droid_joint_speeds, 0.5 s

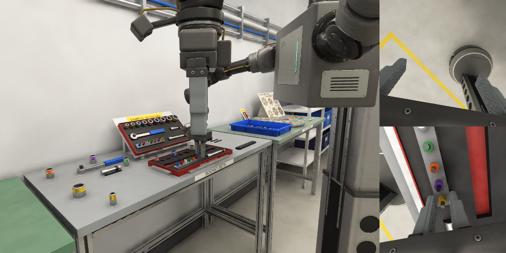R joints 81 31 -112 108 -67 -15 113, 445 -219 924, 0 0 -100, 79 -61 0, 21. L joints 143 63 -138 117 -82 20 136, 411 469 1202, 0 0 -100, 0 -100 0, 110. Torso joints 883. Base. Camera 395 821 1255, 9 -98 -18, -100 -9 -2

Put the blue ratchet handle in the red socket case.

[0.28, 0.26, 0.01, 0.34, -0.13, 0.16, 0.08, 0.81, 0.00, 0.00, 0.00, 0.01, 0.00, 0.00, 0.01, 0.00, 0.001, 0.000, 0.000, 0.000]
